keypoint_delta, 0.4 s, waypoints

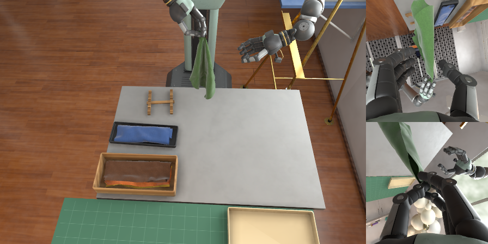R 41 676 832, 63 72 -29, 72 -39 57, 0, tips 0 -3 144, 23 -8 143, 0 10 150, -23 -5 143. L 223 789 823, -90 43 -10, -3 -28 -96, 47, tips 0 33 145, 23 -32 147, 0 -32 147, -23 -32 147. Base. Camera 1870, -3 84 54, 100 4 0

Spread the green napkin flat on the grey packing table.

R493495500488508500498500495t500514493i500500500m500481492r500500500 L493530494492486509489477502t500500500i500501500m500502500r500502500 B500500500
